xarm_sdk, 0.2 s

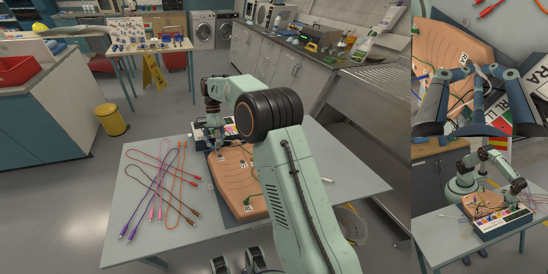R 470 49 79, -52 2 -85, 85 -3 -52, 12, tips 0 -18 146, 13 4 145, -9 3 144. Base. Head -13 46. Camera 56 192 587, 68 -16 -72, -22 -97 0
arm.set_servo_cartesian([470.5, 49.1, 79.2, -148.4, -0.1, 88.0])
arm.set_gripper_position(72)
arm.move_thumb(0.0, -18.0, 146.3)
arm.move_index(13.3, 4.4, 145.5)
arm.move_middle(-9.5, 2.8, 143.8)
base.move(0.0, 0.0, 0.0)
head.move(-12.9, 45.8)

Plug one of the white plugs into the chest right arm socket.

arm.set_servo_cartesian([470.6, 49.1, 88.0, -148.5, -0.1, 88.0])
arm.set_gripper_position(0)
arm.move_thumb(0.0, -18.1, 146.3)
arm.move_index(5.2, 3.3, 141.7)
arm.move_middle(-0.5, 2.2, 139.5)
base.move(-0.1, 0.0, 0.0)
head.move(-12.8, 45.8)
